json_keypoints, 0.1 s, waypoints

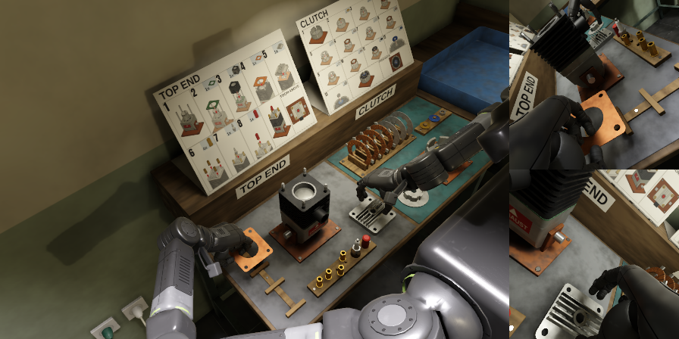R 334 -174 916, 0 0 -100, 100 4 0, 57, tips 15 10 124, 23 82 125, 7 83 125, -10 40 67, -22 39 59. L 456 212 910, 0 -5 -100, 0 100 -5, 6, tips 18 -32 106, 18 -62 108, 6 -44 68, -10 -40 60, -21 -39 54. Base. Camera -42 435 1787, 58 -37 -72, -62 -78 -10
{"right": {"points": [334.7, -173.6, 1035.6, 295.8, -175.5, 915.7, 373.1, -172.3, 915.6], "thumb": [15.1, 10.3, 124.5], "index": [23.4, 82.2, 125.4], "middle": [6.7, 83.1, 125.1], "ring": [-9.9, 40.0, 66.6], "little": [-21.5, 39.3, 59.2]}, "left": {"points": [455.5, 218.0, 1029.4, 455.5, 225.2, 909.0, 455.5, 199.1, 910.2], "thumb": [17.9, -31.5, 105.9], "index": [18.3, -61.7, 108.2], "middle": [6.3, -43.6, 68.0], "ring": [-9.5, -39.7, 59.7], "little": [-21.2, -39.3, 54.3]}, "base": [0.0, 0.0, 0.000]}

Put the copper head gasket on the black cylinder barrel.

{"right": {"points": [334.4, -173.7, 1035.7, 295.7, -175.6, 915.8, 372.8, -172.4, 915.7], "thumb": [15.1, 11.2, 124.4], "index": [23.4, 82.1, 125.4], "middle": [6.6, 83.3, 125.2], "ring": [-9.9, 40.1, 66.8], "little": [-21.4, 39.3, 59.3]}, "left": {"points": [454.9, 213.6, 1115.4, 454.7, 217.6, 995.0, 454.7, 197.7, 996.0], "thumb": [17.9, -33.4, 105.1], "index": [19.0, -57.1, 105.8], "middle": [6.3, -43.6, 66.0], "ring": [-9.6, -40.3, 58.9], "little": [-21.2, -40.2, 53.1]}, "base": [0.1, 0.2, 0.000]}
